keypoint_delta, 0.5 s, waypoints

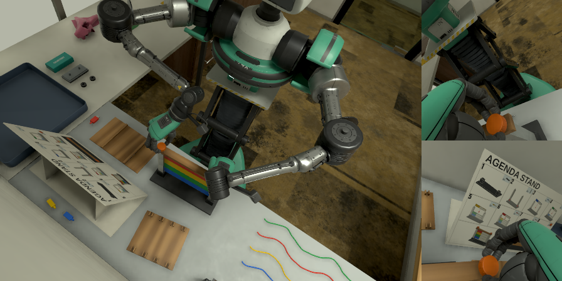R -45 764 435, 0 100 -1, -87 0 -49, 21, tips 10 29 123, 25 63 125, 6 67 125, -10 42 56, -22 41 51. L 157 763 326, 0 100 0, -35 0 -94, 21, tips 16 -29 124, 24 -66 125, 6 -65 125, -10 -43 56, -22 -42 51. Base. Camera 990, 13 84 52, 99 -16 0

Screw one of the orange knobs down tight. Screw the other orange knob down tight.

R500495501503500504495500500t500498500i500502500m500502500r501500500l500500500 L501495500498500496501500504t500502500i500499500m500498500r500500500l501501501
